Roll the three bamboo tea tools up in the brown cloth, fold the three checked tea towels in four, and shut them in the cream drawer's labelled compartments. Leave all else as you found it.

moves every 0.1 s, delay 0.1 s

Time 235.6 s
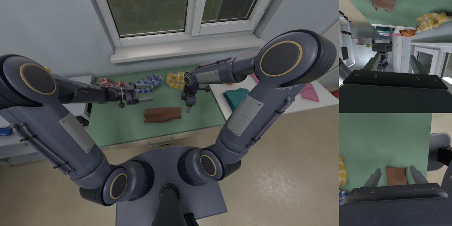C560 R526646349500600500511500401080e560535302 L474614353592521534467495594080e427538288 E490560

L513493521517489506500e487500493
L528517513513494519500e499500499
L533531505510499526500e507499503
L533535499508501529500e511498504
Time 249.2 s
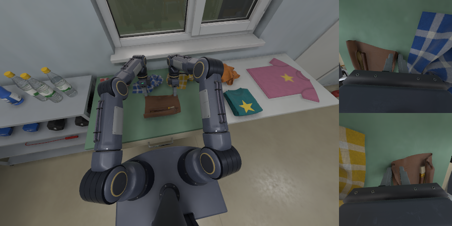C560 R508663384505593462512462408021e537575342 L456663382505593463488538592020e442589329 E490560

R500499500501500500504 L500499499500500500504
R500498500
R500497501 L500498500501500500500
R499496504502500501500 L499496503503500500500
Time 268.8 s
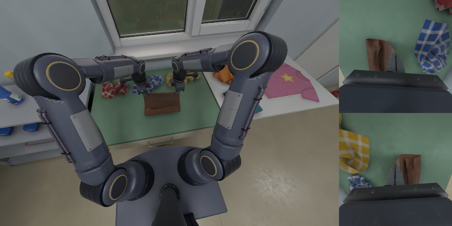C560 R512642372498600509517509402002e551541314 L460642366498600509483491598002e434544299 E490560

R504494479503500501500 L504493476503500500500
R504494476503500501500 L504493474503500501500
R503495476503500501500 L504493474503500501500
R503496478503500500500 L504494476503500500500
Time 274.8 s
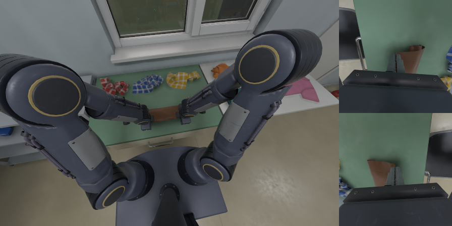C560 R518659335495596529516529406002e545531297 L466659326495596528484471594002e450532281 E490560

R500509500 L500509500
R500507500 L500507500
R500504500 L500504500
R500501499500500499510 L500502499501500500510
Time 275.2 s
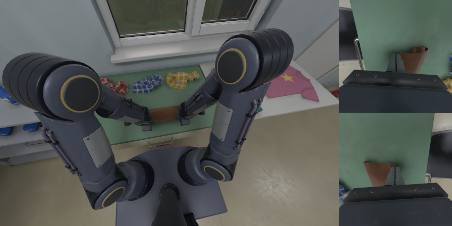C560 R518663335495596529516529406002e536532298 L466663326495596528484471594002e455534284 E490560

R500500499500500500509 L500500499500500500509
R500499499500500500519 L500499499500500500519
L500498499500500500500
R500498498499500500513 L500499498499500500514
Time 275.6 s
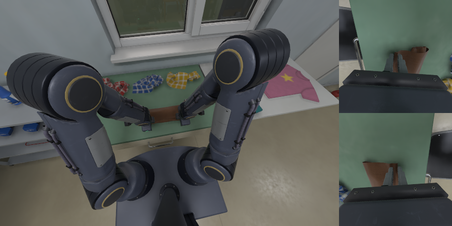C560 R518663335495596528516529406012e535533299 L466663326495596529484471594011e456534284 E490560

R500498497498500500500 L500498498498500500500
R501498497498500500505 L501498497498500499505
R501498495497500499500 L501498494496500499500
R501497492494500499500 L501497491494500499500
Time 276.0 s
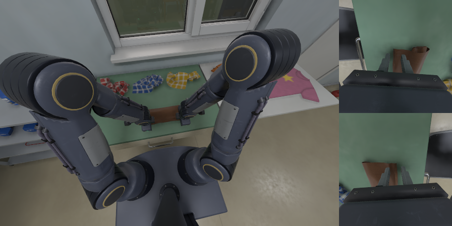C560 R518662334495596526516526405030e540533300 L467663325496597526484474595030e452534284 E490560

R501497491492500499500 L501497490493500499500
R502496490492500499500 L501496490492500499500
R502495489492500498500 L501495490491500499500
R501494491492500498500 L501494491492500498500
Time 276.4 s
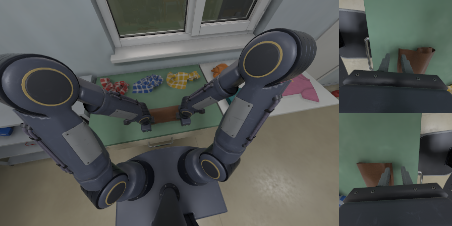C560 R519661330498599515516515402030e550534302 L467661321497599515484485598030e443535286 E490560

R500494494493500499500 L501494494494500498500
R500492497494500500500 L501492498495500499500
R500487501496500500500 L500487500495500500500
R499483502496500499500 L500482502496500499500
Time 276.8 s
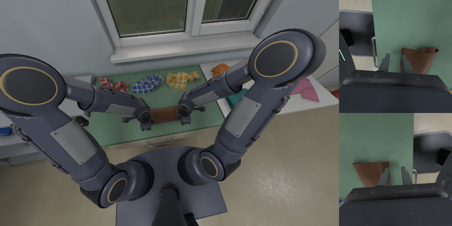C560 R519658329499600505516505401030e556534302 L468658320499600505484495598030e436535286 E490560

R499480504497500499500 L499480504497500499500
R499480505497500500500 L499481505498500500500
R499484505498500500500 L499484505498500500500
R499488506 L499488506
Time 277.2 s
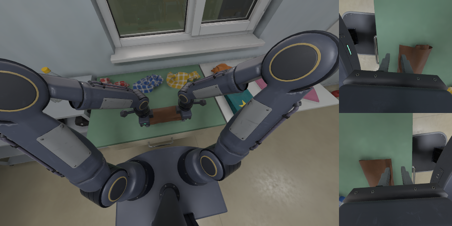C560 R518650331499600500516501401030e560533299 L467650322500600501484499599030e431534282 E490560

R500494506500502500500 L498494505499498500500
R500497506500504500500 L498497505500496500500
R501499506500508500500 L497499505500492500500
R502498507500512500500 L495499506500488500500
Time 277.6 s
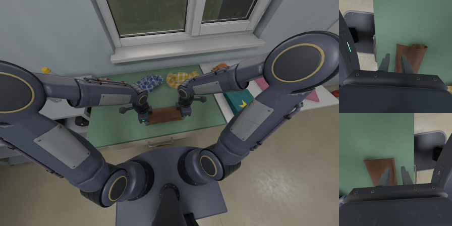C560 R518647334500600500512500401030e561533298 L466648324500600500479500598030e430534281 E490560

R503498507501515500500 L494498506501484500500
R504499507501517500500 L494498505501482500500
R505499508500520500500 L494499506501479500500
R505499508500523500500 L493499506500477500500
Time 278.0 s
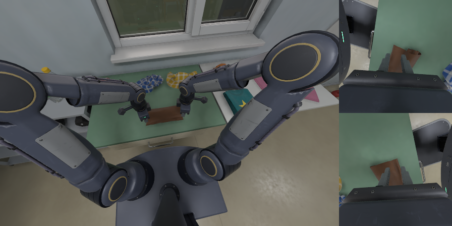C560 R520647337500600501488501401030e561533298 L464647327500600501456500590030e430534281 E490560

R505499508501525500500 L492499506500475500500
R506499509501526500500 L491499506500474500500
R506499509500526500500 L492499505500473500500
R506499509500527500500 L491499506500472500500
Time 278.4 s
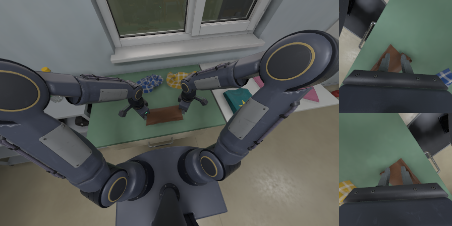C560 R522647341500600501452501412030e560533299 L460647330500600500425500567030e431534281 E490560

R506499508500527500500 L491499505500473500500
R506499508500526500500 L491499505500474500500
R506499507500525500500 L492499505500474500500
R506499507500524500500 L493499505500475500500
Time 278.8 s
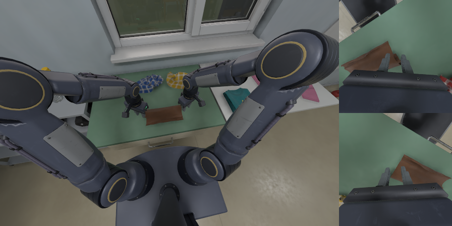C560 R525647345500600501422500438030e558533299 L457647333500600500405500532030e433534281 E490560

R506499506500523500500 L493499504500477500500
R505499505500521500500 L493499503500479500500
R504499505500517500500 L494499502500482500500
R503499504500515500500 L495499502500484500500
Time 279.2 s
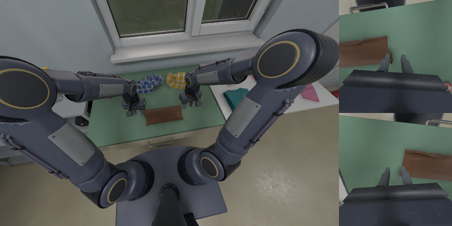C560 R527647348500600500406500466030e557533300 L454647335500600500400500498030e434534282 E490560

R503499503500512500500 L497499502500488500500
R502499502500508500500 L498500501500492500500
L499500500500496500500
R500500499500501500500
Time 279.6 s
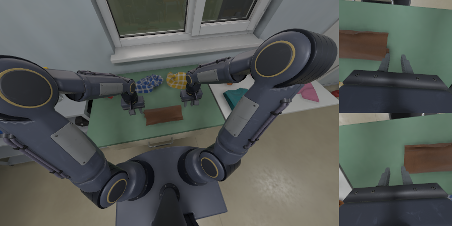C560 R528646350500600500402500481030e556533300 L452647336500600500402500482030e435534282 E490560

hold
R500499499
R499499499500499500504 L499499498
R497500499500496500500 L497499498500501500500
